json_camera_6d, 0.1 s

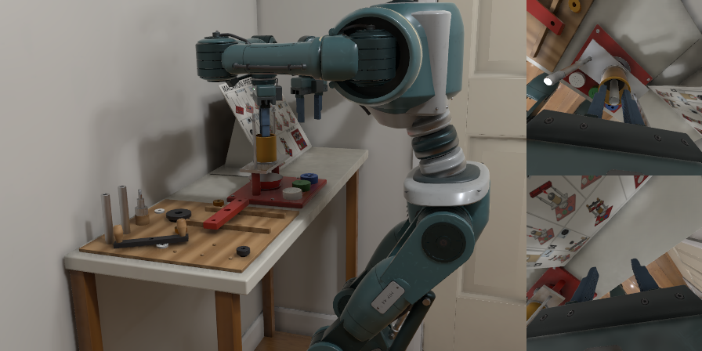R 140 -177 1811, 3 96 26, 76 -19 62, 59. L 4 -116 1548, 2 97 26, -12 -25 96, 28. Base. Camera 455, -3 -97 -26
{"right": {"position": [0.140, -0.177, 1.811], "rotation": [-0.648, -0.182, 0.739, 0.761, -0.190, 0.620], "gripper": 0.059}, "left": {"position": [0.004, -0.116, 1.548], "rotation": [-0.992, 0.055, -0.110, -0.120, -0.255, 0.959], "gripper": 0.028}, "base": [0.000, 0.000, 0.000]}

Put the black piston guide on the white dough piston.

{"right": {"position": [0.140, -0.177, 1.811], "rotation": [-0.648, -0.182, 0.739, 0.761, -0.189, 0.620], "gripper": 0.059}, "left": {"position": [0.004, -0.123, 1.546], "rotation": [-0.992, 0.057, -0.110, -0.121, -0.256, 0.959], "gripper": 0.028}, "base": [0.000, 0.000, 0.000]}
